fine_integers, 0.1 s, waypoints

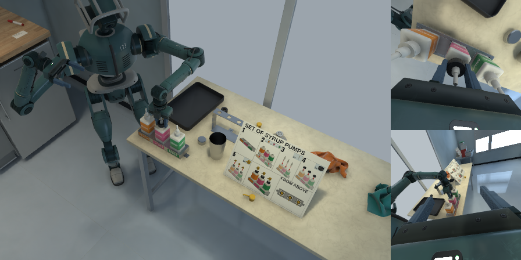R 320 -211 444, 64 73 -23, 75 -67 -3, 110. L 474 125 148, 0 0 -100, 76 65 0, 39. Base. Camera 1637 -225 1420, -61 28 -74, 41 91 1
31998,-21089,44377,-19406,-8397,-15197,11000,47355,12525,14806,-13173,-28506,26,3912,0,0,0

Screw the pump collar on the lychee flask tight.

32013,-21092,44372,-19405,-8395,-15195,11000,47339,12519,14741,-13128,-28517,23,3320,-15,-9,-1
